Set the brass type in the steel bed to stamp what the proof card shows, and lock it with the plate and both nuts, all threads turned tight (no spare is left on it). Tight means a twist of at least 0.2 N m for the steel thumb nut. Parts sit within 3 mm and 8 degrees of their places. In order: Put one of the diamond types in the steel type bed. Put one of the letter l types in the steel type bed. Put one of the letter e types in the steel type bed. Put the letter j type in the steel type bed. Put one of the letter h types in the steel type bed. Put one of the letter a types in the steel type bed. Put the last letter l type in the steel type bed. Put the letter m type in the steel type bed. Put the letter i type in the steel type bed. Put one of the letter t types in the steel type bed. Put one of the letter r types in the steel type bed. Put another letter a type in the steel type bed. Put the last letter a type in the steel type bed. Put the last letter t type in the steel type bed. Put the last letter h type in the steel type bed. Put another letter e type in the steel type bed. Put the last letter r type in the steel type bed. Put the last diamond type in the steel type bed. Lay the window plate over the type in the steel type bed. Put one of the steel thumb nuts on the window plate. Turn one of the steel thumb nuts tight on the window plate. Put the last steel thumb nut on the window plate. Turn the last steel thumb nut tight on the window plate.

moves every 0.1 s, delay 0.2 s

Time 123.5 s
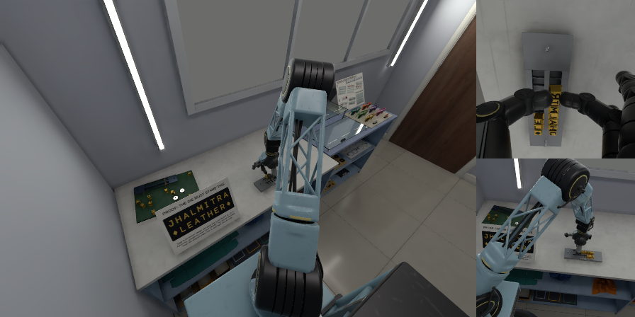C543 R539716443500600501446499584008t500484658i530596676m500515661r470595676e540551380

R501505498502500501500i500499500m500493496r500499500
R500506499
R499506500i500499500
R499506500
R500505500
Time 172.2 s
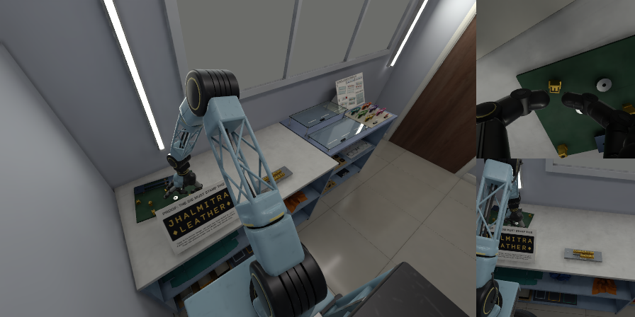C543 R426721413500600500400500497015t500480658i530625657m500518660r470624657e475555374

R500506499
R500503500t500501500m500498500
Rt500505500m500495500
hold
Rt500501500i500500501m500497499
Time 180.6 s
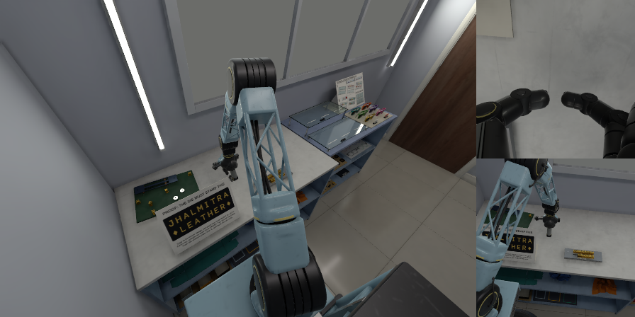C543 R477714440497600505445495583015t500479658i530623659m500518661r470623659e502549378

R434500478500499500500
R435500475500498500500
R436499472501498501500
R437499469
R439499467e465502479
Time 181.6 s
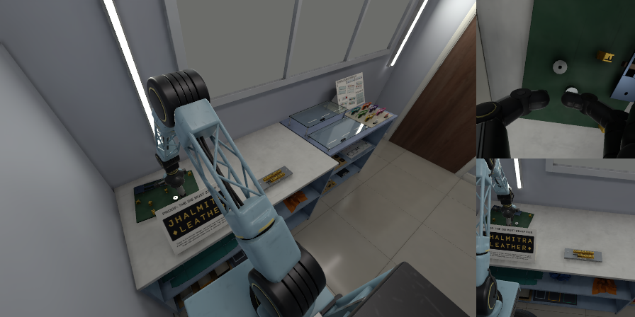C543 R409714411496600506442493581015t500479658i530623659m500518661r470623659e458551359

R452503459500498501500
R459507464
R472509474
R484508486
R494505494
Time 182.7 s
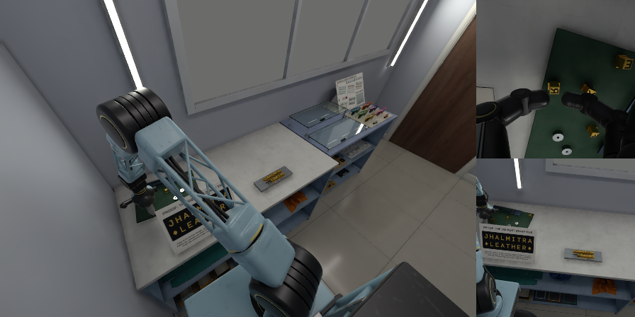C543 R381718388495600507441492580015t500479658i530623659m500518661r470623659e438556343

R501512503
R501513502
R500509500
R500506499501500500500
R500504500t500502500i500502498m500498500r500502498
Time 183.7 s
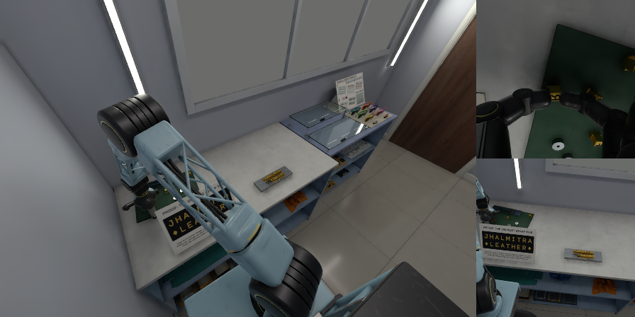C543 R381724389495600507441491580009t500482658i530621660m500515660r470622660e435560344

R500488500t500504499m500495498r500501499
R500481500t500504498i500503498
R502478501t500505498m500494497r500499501
R508480507i500503498m500492497r500497503
R517487514t500506497i500501499m500492496r500496503
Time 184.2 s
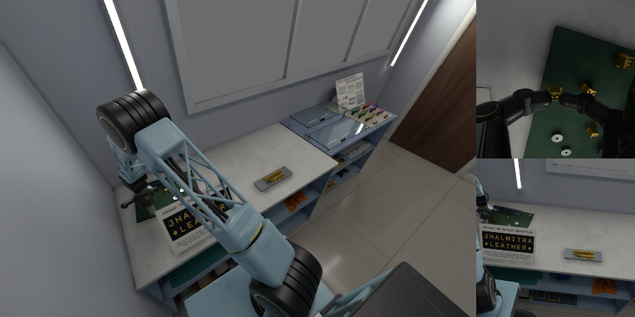C543 R381718389495600507441491580009t500482658i530615665m500514660r470619662e437557343

R531491526499501500500i500499501m500490496
R544492536t500507497i500498501m500489495r500497502
R552495541499501499500t500508496i500496503m500489494r500494504
R554498541i500495504m500488493r500492505
R555500538499501499500i500492505m500489494r500492505
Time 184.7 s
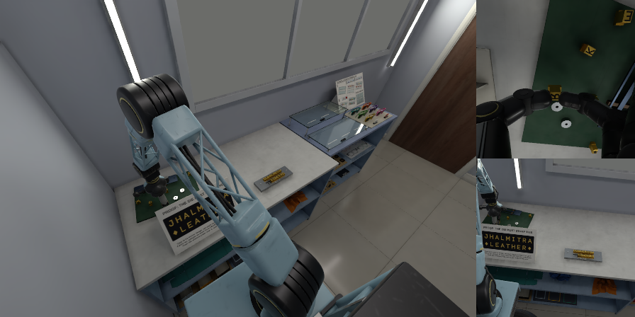C543 R396712401495600507441491580008t500483658i530615665m500514661r470615665e447550348

R558500537t500507496m500490495r500492505
R559499536499501499500t500506497m500491496r500492505
R559500533i500493504m500492496r500492504
R560500531t500505497i500492504m500493496r500494503
R562500528499501499500t500504498m500494497r500496502
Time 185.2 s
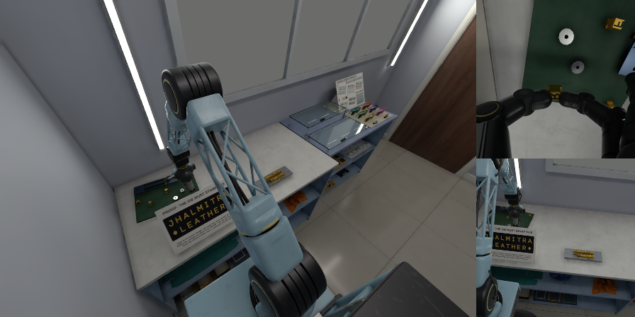C543 R427711420496600505442494581008t500483658i530606670m500514661r470603673e466548362

R563499526
R563499524m500495497r500501499
R565499521499501499500i500502499r500503498
R566500517t500503498i500504498r500505497
R566500514499501499500i500505497r500505497
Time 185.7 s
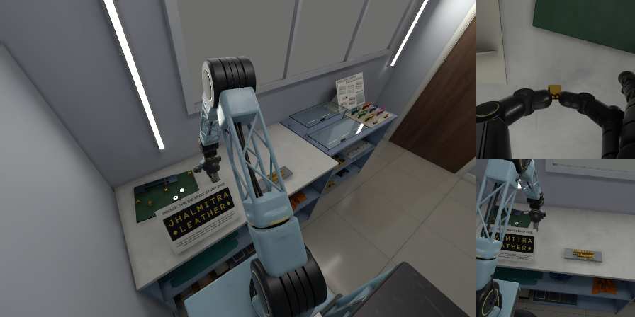C543 R460711434497600504443495582008t500483658i530599674m500514661r470598675e487547372

R566500512i500504498r500505498
R567500509499501499500
R568500506t500504498r500501500
R568500502499501499500i500499501m500494497r500498501
R568500500499502499500i500498501
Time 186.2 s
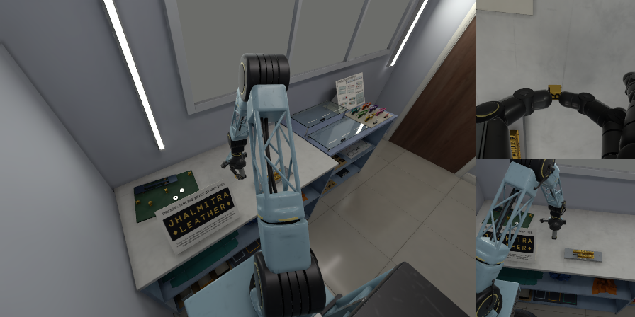C543 R500712440498600502444497583008t500483658i530604672m500514661r470605671e514546377

R567500498i500497501r500498501
R565500496499501499500r500498501
R558503494
R547507494499501499500
R530509496
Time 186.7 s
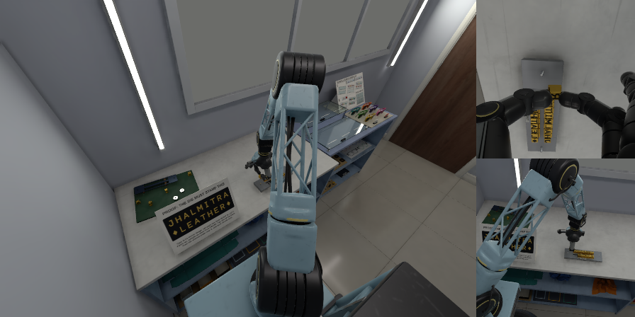C543 R534712438499600501446499584008t500483658i530601673m500514661r470602673e535546376

R515507498
R505503499
hold
hold
hold
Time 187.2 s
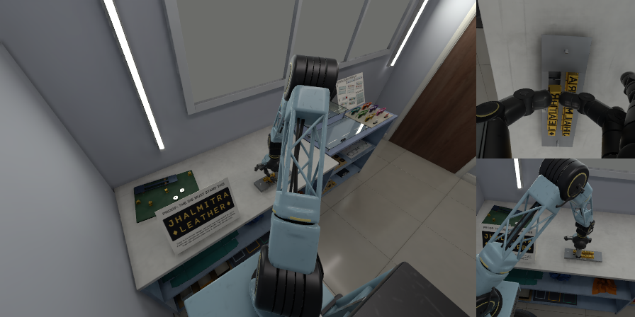C543 R543715437500600500446500584008t500483658i530601673m500514661r470602673e540548377

R500501500501500500500
R500503500502500500500
R500505499504500501500
R500506499504500501500
R501505499
R500505500
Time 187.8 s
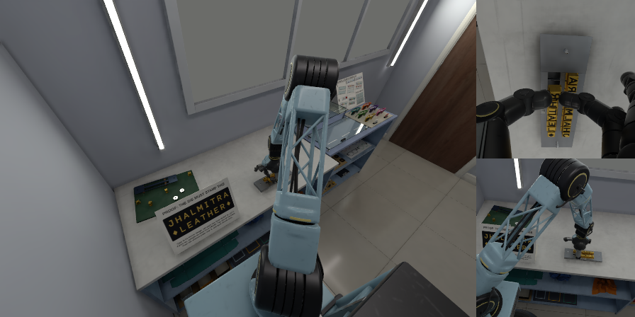C543 R543717436499600504446496584008t500483658i530601673m500514661r470602673e541548377

R499506500
R499506499
R500506500
R500505500
R500504500
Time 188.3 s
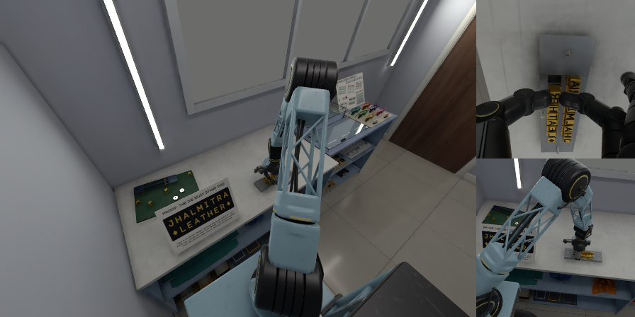C543 R543720436499600505446496584008t500483658i530601673m500514661r470602673e541549378

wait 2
R500500500
hold
Rt500502499m500497498
Rt500501500m500499500
Rt500499500m500501500
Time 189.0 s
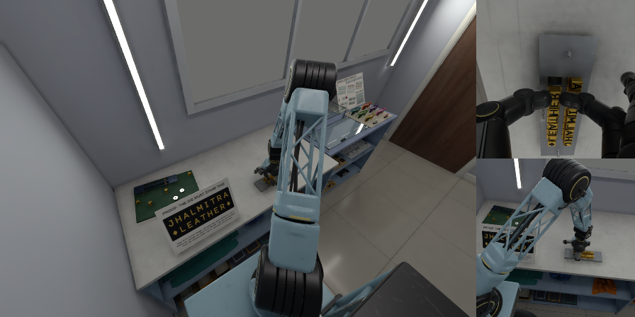C543 R543721436499600505446496584008t500483658i530601673m500514661r470602673e541551379

hold
Rt500498500m500502500
Rt500498500m500502500
Rt500497500i500505497m500504500r500505497
Ri500513492m500502499r500514491
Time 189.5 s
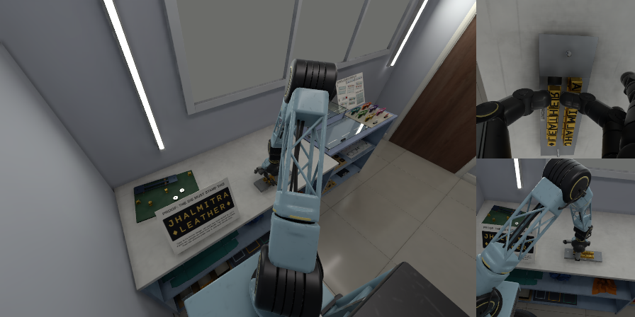C543 R543721436499600505446495584011t500481659i530601673m500516661r470602673e541551379

Rt500499499i500517489r500516489
Ri500514491r500513491
R500498500i500509494r500509493
R500492500i500506495r500507495
R496488500500501500500i500504496r500505496
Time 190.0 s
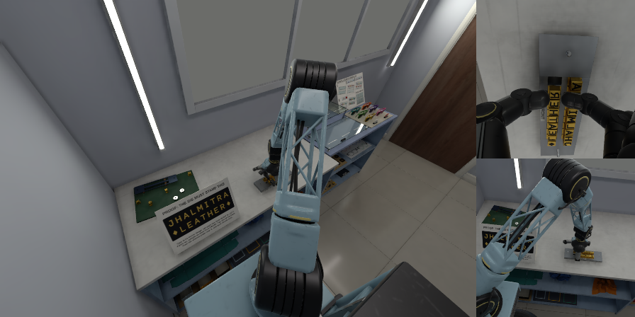C543 R543721436499600505446496584015t500480658i530619662m500518660r470618662e541551379

R487487502500504500500i500503497
R474489504499508500500r500501499
R458491506499514500500r500501499
R446493508499519500500
R441496508499520500500i500501500
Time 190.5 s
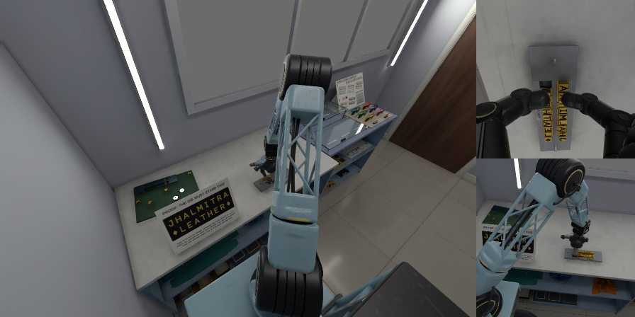C543 R535716438499600504454496589015t500480658i530624657m500518660r470624658e536547377

R440499508499520500500
R439501509500521500500
R436500509500522500500
R435500509499522500500
R435500509499522500500
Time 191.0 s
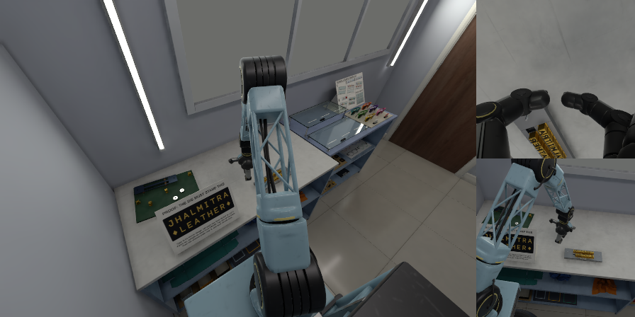C543 R500714443501600503496497600015t500480658i530625657m500518660r470625657e503549378

R436500509500522500500
R435500509500522500500
R435500509500522500500
R436501509500521501500
R436500508500521501500
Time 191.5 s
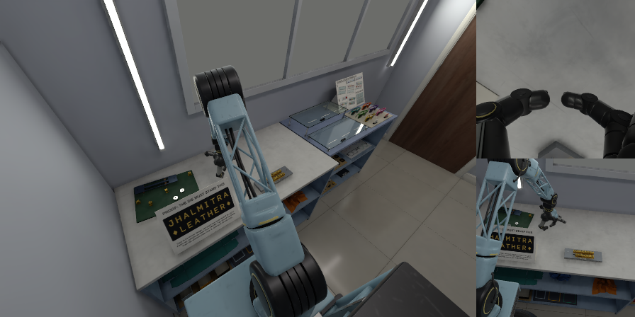C543 R469714449501600501534498594015t500480658i530625657m500518660r470625657e480555376

R437500509500522501500
R436501509500522501500
R438502509500521500500
R445505508500519500500
R455508506501516501500
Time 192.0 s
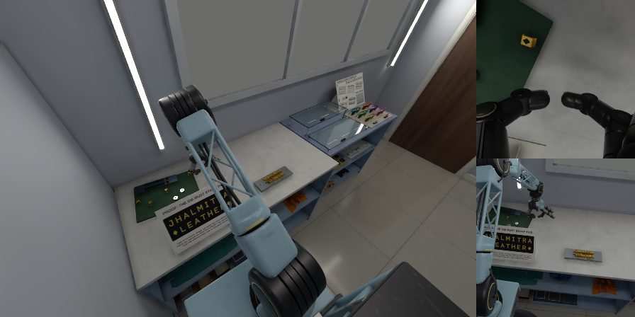C543 R432714455501600500571500570015t500480658i530625657m500518660r470625657e453570371

R472509504501510501500
R487507502501505501500
R495504501
hold
hold
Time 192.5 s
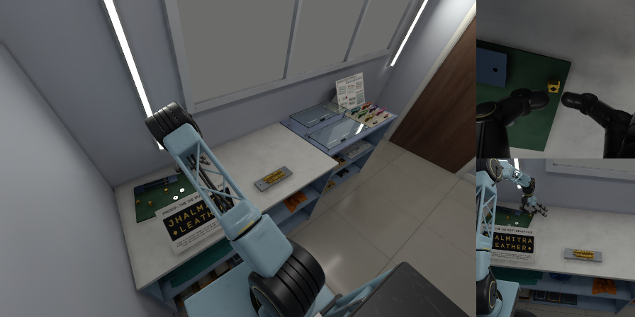C543 R418718457500600500582500557015t500480658i530625657m500518660r470625657e445578370

hold
hold
R500505499500501500500
R500510499
R500512499
R500509500
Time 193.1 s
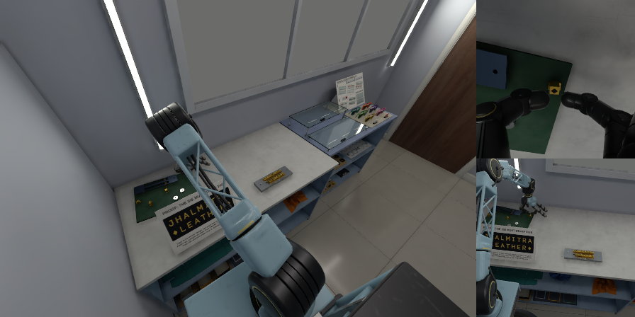C543 R418720457500600500583500556015t500480658i530625657m500518660r470625657e445579370

R501506500
Rt500502500m500498500
R500501500t500505500m500495500
Rt500504498i500498502m500493497r500498502
Rt500506497i500495504m500490495r500494505
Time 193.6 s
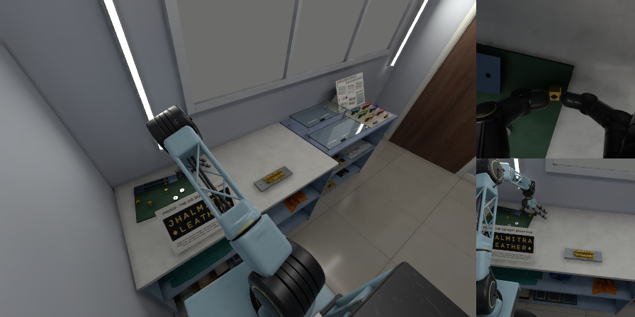C543 R418723457500600500583500556012t500481658i530625657m500516660r470625657e444582371

Rt500503498i500494505m500495497r500493506
Rt500505498i500495504m500493497
Ri500493505r500494504
R500495500t500506497i500493505m500491496r500495503
R500488500t500507497i500493505r500495504
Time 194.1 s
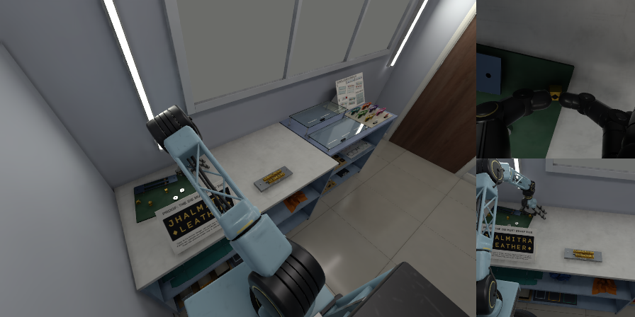C543 R418723457500600500583500556008t500483658i530618663m500514659r470617663e444582371

R500480500i500493504m500489495r500494504
R502476500t500508496i500493504m500488494r500493505
R511480498499497500500t500509495i500493504m500487493
R523487496499492500500i500494504m500486493r500493504
R542491494500485500500i500494504m500488493r500494504
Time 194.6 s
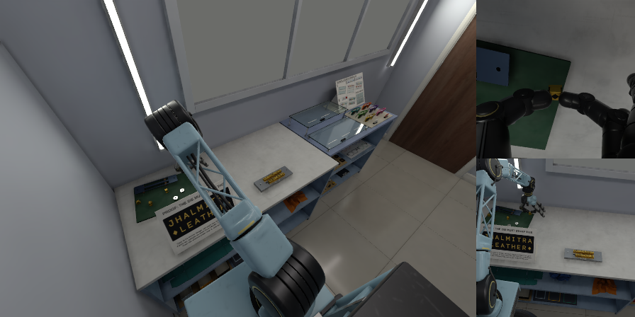C543 R419714456500600500582500558008t500483658i530607670m500514660r470608670e447575369

R559493491500479500500t500508496i500493504m500489495r500494503
R568495489499476500500t500507496i500493503m500490495r500495503
R571498489499475500500t500506497i500494503m500491496
R570500489499475500500t500505497m500492496r500496502
R571500488499475500500i500498501m500493496r500498501
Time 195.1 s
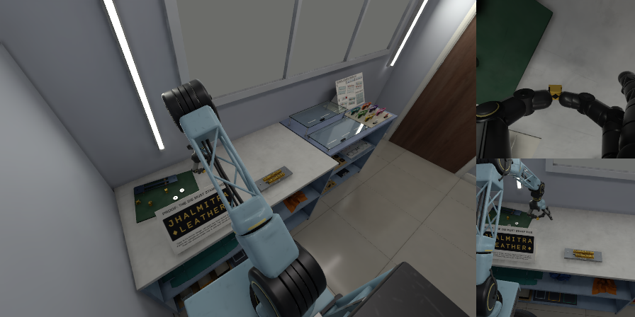C543 R446711451500600500558500581008t500483658i530597675m500515661r470600674e460563371

R571499489500475500500m500494497
R570499489500475500500t500504498i500500499r500499500
R570499489499475499500i500502499r500500499
R571500488499475499500i500504499m500495497
R570500489500475500500i500504498r500502499
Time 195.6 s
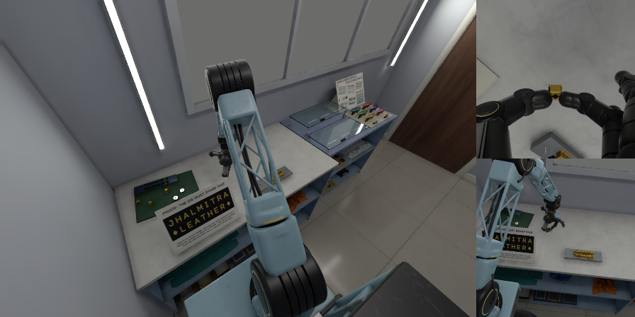C543 R487711444500600500510500600008t500483658i530595676m500515661r470597675e493549376

R568499489499476500500i500503499r500503499
R566499489499477500500i500502499r500503499
R564500490500477500500
R559503490500479500500
R552506492500482500500
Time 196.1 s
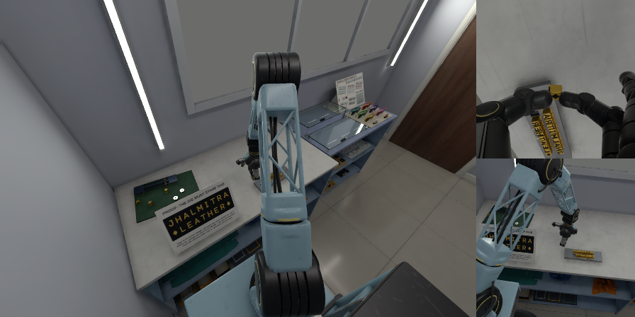C543 R520712438500600500469500595008t500483658i530600674m500515661r470600674e517545377

R537508494499488499500
R521507497500493499500
R508505498
hold
R500500500i500499500m500494497r500499500
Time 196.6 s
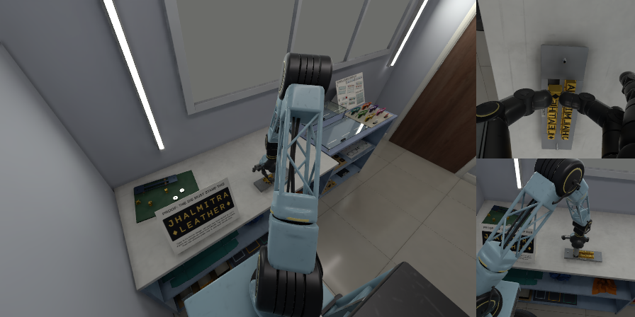C543 R540715435500600500446500584008t500483658i530600674m500515661r470601674e536546376

hold
hold
R500501499
R500504499501500501500
R500505499502500501500
R500505499503500501500
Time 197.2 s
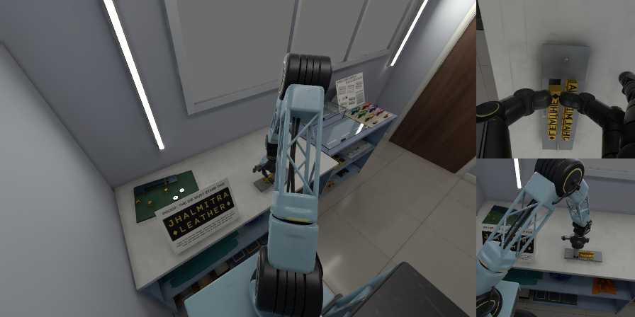C543 R540715434500600500446500584008t500483658i530599674m500515661r470600674e536547377

R500505500
R500506500
R500506500
R499505500
R500505499
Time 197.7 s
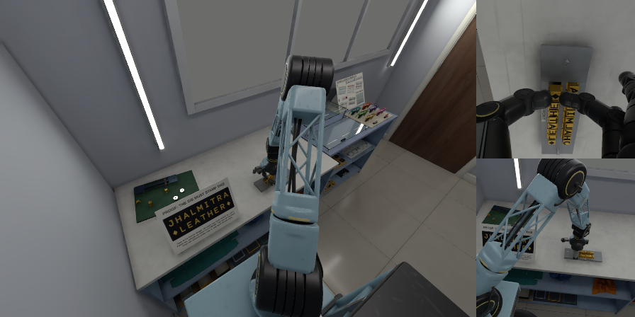C543 R540719434499600503446497584008t500483658i530599674m500515661r470600674e538548378

R500506500
R500505500
hold
hold
hold
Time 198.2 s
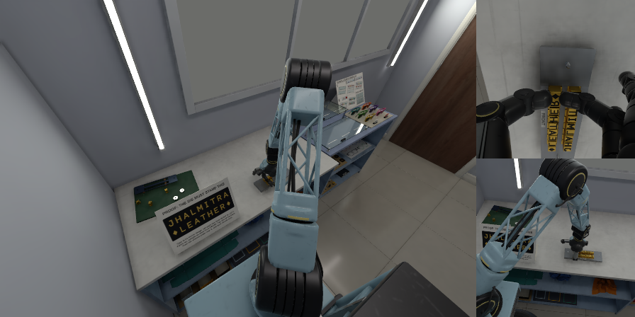C543 R540721434499600503446497584008t500483658i530599674m500515661r470600674e538550379

hold
R500500500t500502498m500496498r500499500
Rt500501500m500499500r500499500
Rt500499500m500501500r500501500
Rr500501500
Rt500498500m500502500
Rt500498500i500503498m500502500r500503499
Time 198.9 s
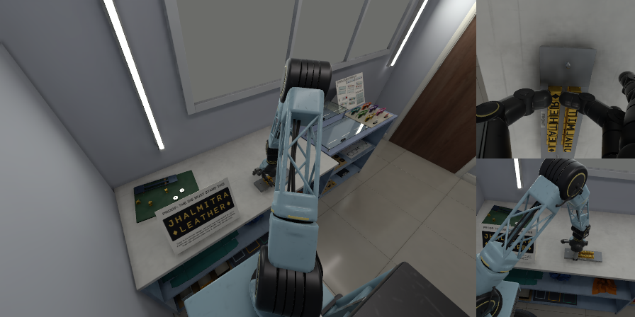C543 R540721434499600503446497584008t500483658i530599674m500515661r470599674e538550379

Rt500497500i500513492m500503500r500513492
Ri500513492r500514491
Ri500510494
Ri500506497m500501500
R500498500r500502499
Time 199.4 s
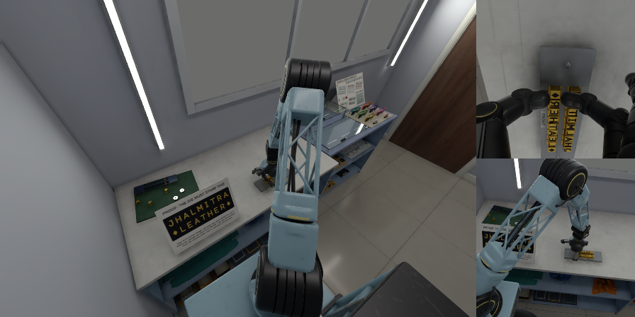C543 R540721434499600503446497584014t500480658i530609668m500517661r470610668e538550379

R500492500
R496488501500498500500i500503498r500503498
R486486502500492500500i500506495r500506495
R472488505499483500500i500507494r500508494
R453490508499471500500i500506495r500507495
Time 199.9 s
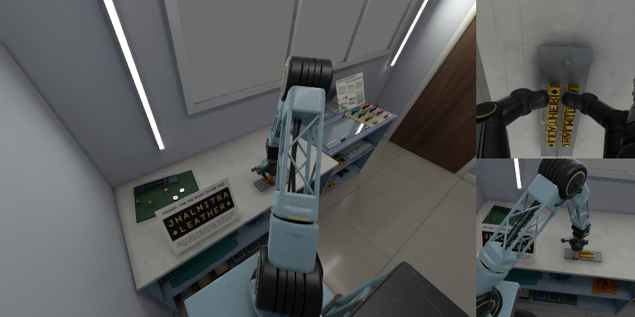C543 R539718435499600503444497583015t500480658i530616664m500518661r470616664e537547377

R438494510500463500500i500505496r500504497
R431497509500459499500r500501499
R430499507500458499500
R430500505500458500500r500501499
R430500502500459500500r500502498
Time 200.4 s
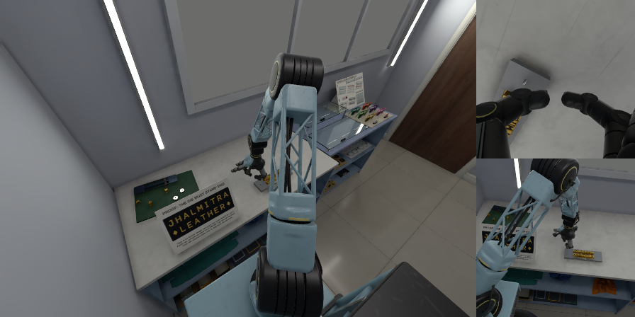C543 R514714439498600502410498543015t500479658i530625657m500518661r470624658e529548378

R429500500500459500500
R428500498500459500500
R429500496500460500500r500503497
R430500494501460500500
R430500491501460500500
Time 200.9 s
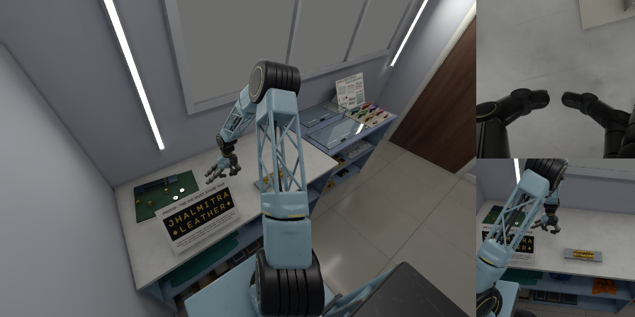C543 R476714440499600499406499466015t500479658i530625657m500518661r470623659e517554384

R430499490500461500500
R430500488500461500500
R431500486501461501500
R431500484501462501500
R432500483501463500500e470524506
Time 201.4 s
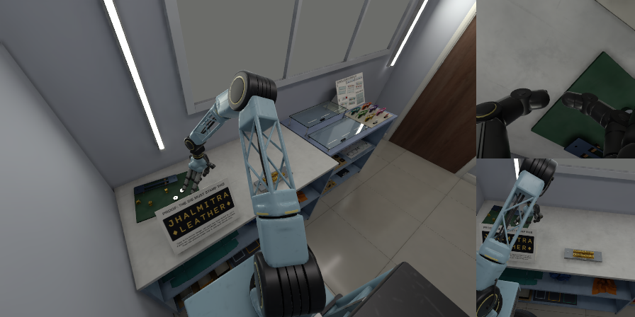C543 R438714436500600499455499411015t500479658i530625657m500518661r470622659e502563388

R432501481501463500500
R436502481501465501500
R445505482501470501500
R458508486501477500500
R475509491500486500500
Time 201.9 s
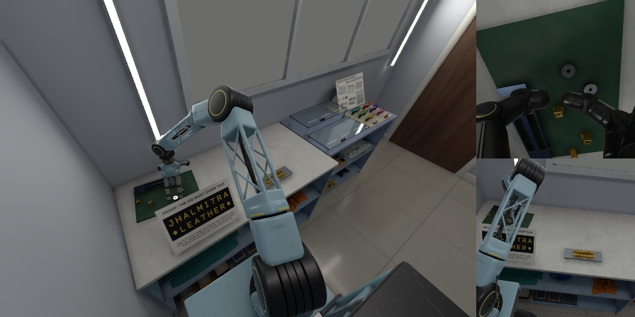C543 R402714427500600499524499403015t500479658i530625657m500518661r470622659e486576391

R489506496500494501500
R497503499
hold
hold
hold
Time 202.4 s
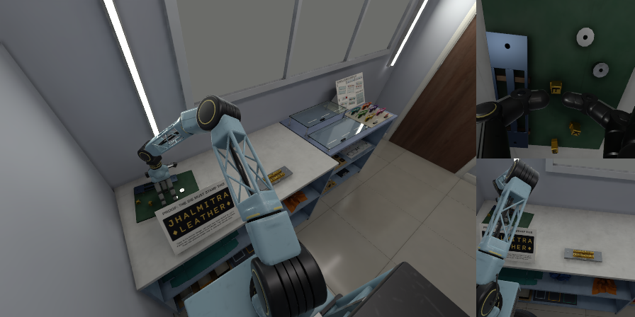C543 R389718423500600500546500411015t500479658i530625657m500518661r470622659e477583391

R501499500
hold
hold
R501499500
hold
hold
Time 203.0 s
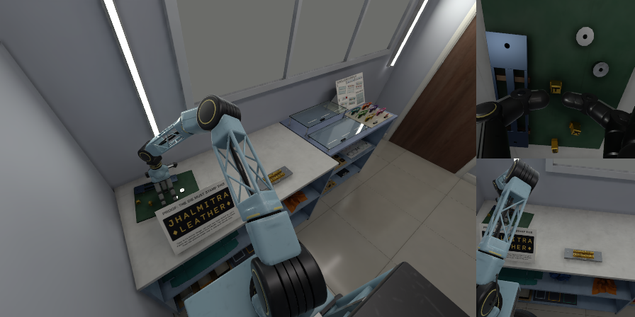C543 R389718423500600500546500411015t500479658i530625657m500518661r470622659e478582391

hold
R499506498
R499513497
R499514498
R500510499
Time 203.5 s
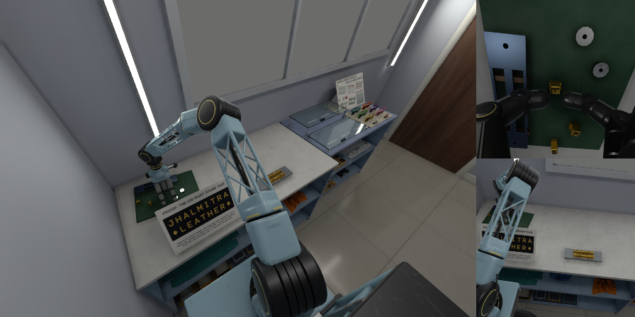C543 R389719422500600500546500411015t500479658i530625657m500518661r470622659e477583392

R501506500
R501503500t500502499m500497499r500502498
R500501500m500498499
Rt500505497i500499501m500492496r500501499
Rt500501500i500500499m500499500r500503497
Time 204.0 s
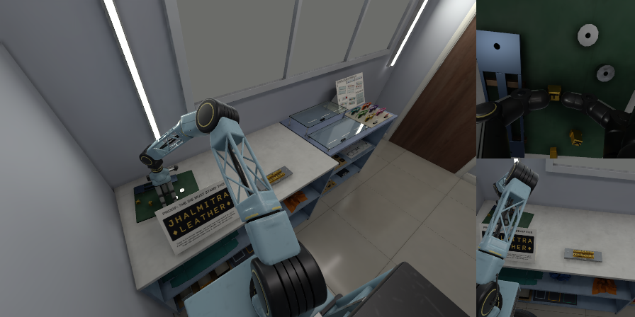C543 R389724422500600500546500411014t500480658i530625657m500517660r470622660e476586392

Rt500503501m500498501
Rt500505497i500499501m500491496r500502498
Rt500512493i500498502m500481488r500498501
Rt500514491i500495504m500478485r500495504
R500499500t500514492i500492506m500478487r500493505
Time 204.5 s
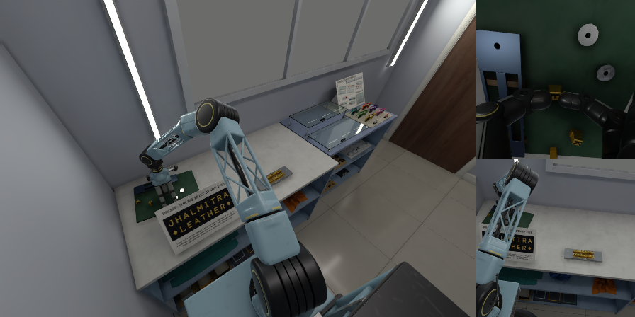C543 R389723422500600500546500411008t500482658i530621661m500514660r470619662e476586392

R500494500t500513493i500491507m500480489r500495504
R500488500t500511493i500492506m500483490r500497502
R500481500t500510494i500492505m500486492r500499500
R502478500t500508495i500496502m500489494
R506484504t500506496i500499501m500491495r500501499
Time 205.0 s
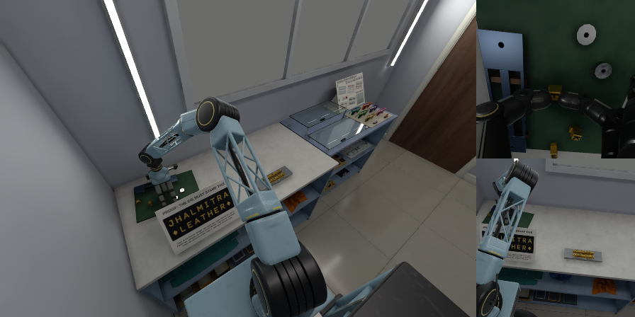C543 R389720422500600500546500411008t500482659i530611669m500514660r470608670e477584392

R510494507i500495503m500493496
R510500507t500505497m500494497
R507502505t500504497i500497501
R504508503i500499500
R502516501t500505497i500498501e499512505
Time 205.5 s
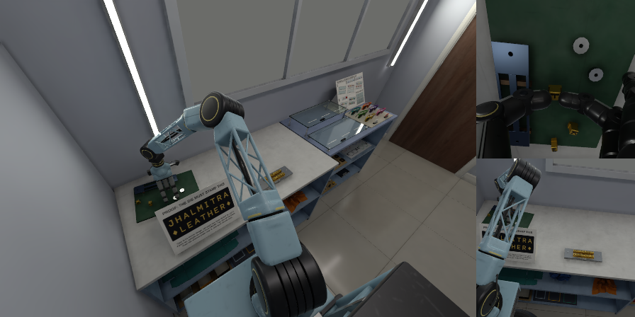C543 R392715424500600500546500411008t500482658i530603673m500514660r470603673e480580391

R500516500i500495502m500493496
R500511500
R500504500m500492496
Ri500496502
hold
